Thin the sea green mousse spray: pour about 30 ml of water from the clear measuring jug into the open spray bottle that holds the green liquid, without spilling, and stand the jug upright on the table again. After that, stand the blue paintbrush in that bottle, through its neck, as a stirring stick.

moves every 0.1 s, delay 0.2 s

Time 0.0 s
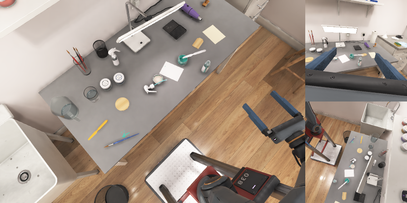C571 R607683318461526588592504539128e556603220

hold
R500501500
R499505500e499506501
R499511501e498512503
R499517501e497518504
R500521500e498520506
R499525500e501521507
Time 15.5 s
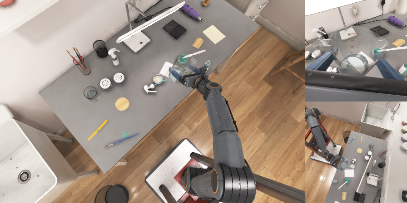C571 R545743389462551577591535522120e557653244

R527515510495509514500
R520514508495506515500
R515512506496504515500
R510511504496503515500
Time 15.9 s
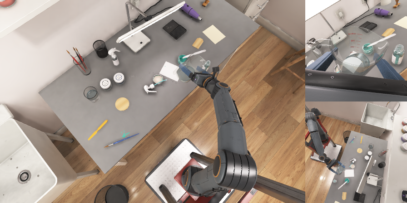C571 R555749393461549578585552510120e560654253

R506509503497502514500
R503507502497501511500
R502505501498500508500
R501502500498500506500
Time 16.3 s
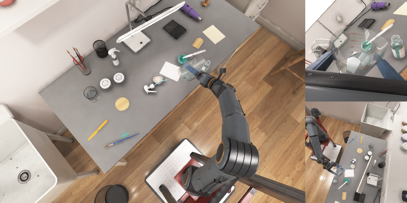C571 R559754394454545577573568504120e564656261

R501502501499500505500
hold
R500500500
R500499499500500501500
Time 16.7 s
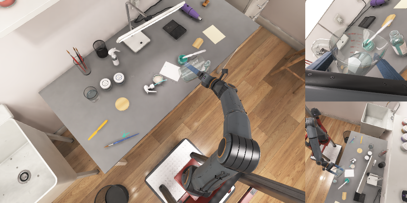C571 R559755395451542576568573503120e566657264

hold
R500499500
hold
hold
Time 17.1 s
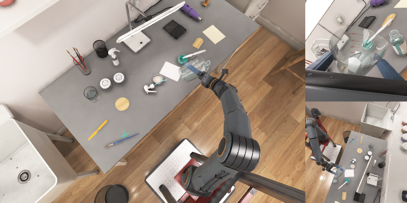C571 R559755394451542576568573503120e566657264

hold
R500499500
R500499501500500501500
R500499504499500502500
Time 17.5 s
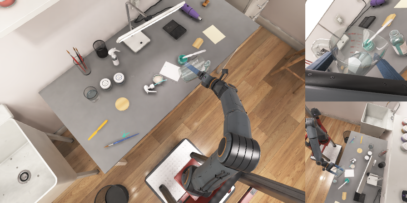C571 R559755395451542576568573503120e566657264

R501498506499500503500
R501498508499500504500
R502497510499500505500
R502497513499500506500
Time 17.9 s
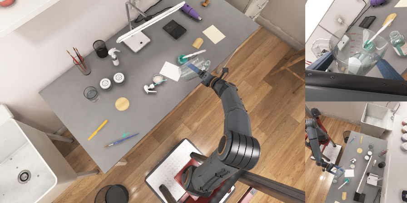C571 R559754397449541575565576502120e567658266

R502497513498500506500
R502497512498500507500
R502497510499500507500
R502498508499500507500
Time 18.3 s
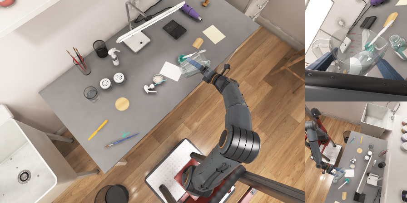C571 R560753402445539574558581500120e569660272

R501498506499500506500
R501498503499500505500
R501498501499500505500
R501498501499500504500
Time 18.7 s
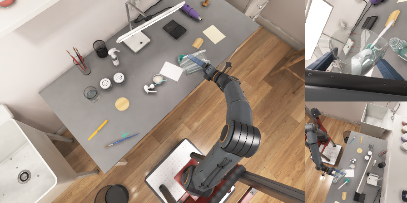C571 R560753405442535574551586499120e571662276

R501498501499500504500
R500498500499500503500
R500498500499500503500
R500498500
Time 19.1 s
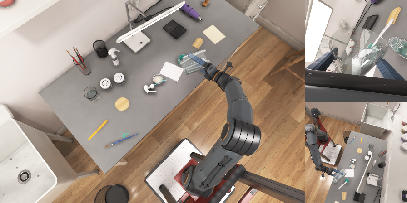C571 R561753405440533573546589498120e572663277

R501498500500500502500
R501498499500500503500
hold
R500498500499500502500
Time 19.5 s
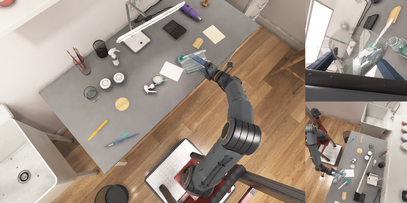C571 R561752405439531573543590497120e573663277

R500498500499500502500
R500498500
R500498500500500502500
hold
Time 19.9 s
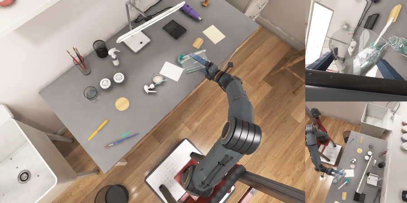C571 R561752405438530573541591497120e573663278

R501499500
R501498499500500501500
hold
hold
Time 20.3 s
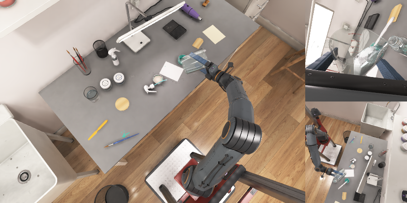C571 R561751405438529573539592497120e573663278

R500499500500500501500
hold
hold
hold
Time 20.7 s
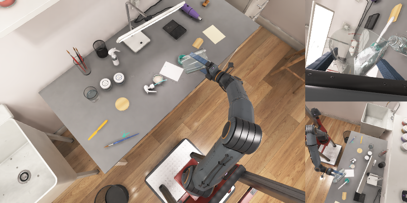C571 R561751405438529573539592497120e574663278

R500499500499500501500
hold
hold
hold
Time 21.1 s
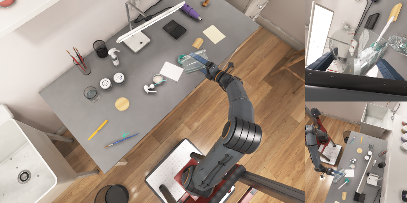C571 R561751405437529572538592496120e574664278

hold
hold
hold
hold
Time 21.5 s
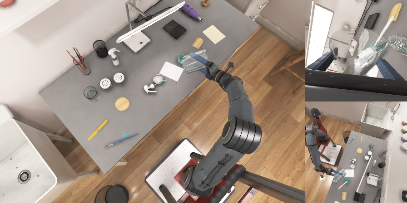C571 R561751405437529572538592496120e574664278

hold
hold
hold
hold
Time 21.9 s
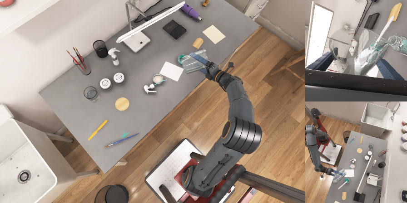C571 R561751405437529572538592496120e574664278

hold
hold
hold
hold
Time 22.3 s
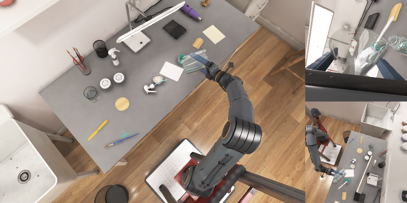C571 R561751405437529572538592496120e574664278

hold
hold
R500499500501500499500
R500500500
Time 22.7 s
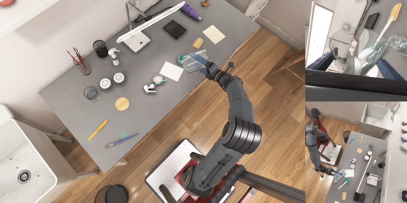C571 R561751405437529572538592496120e574664278

R499502499501500497500
R499503499501500495500
R498503499501500494500
R498504500501500493500
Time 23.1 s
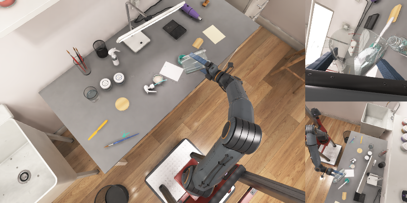C571 R561752405439531573543590497120e573663277

R498503500502500492500
R499502499502500492500
R500500499502500493500
R500499500502500495500
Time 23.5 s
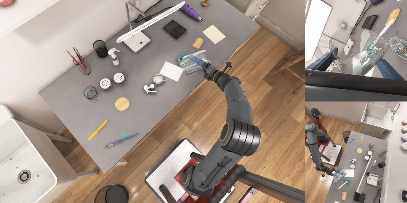C571 R560754405443536574553585499120e571662275

R499499500501500497500
R499499499500500498500
hold
R500499500
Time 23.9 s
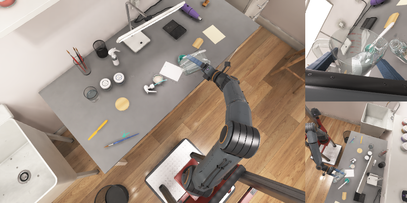C571 R560754405445538574558581501120e570661274

hold
hold
hold
hold
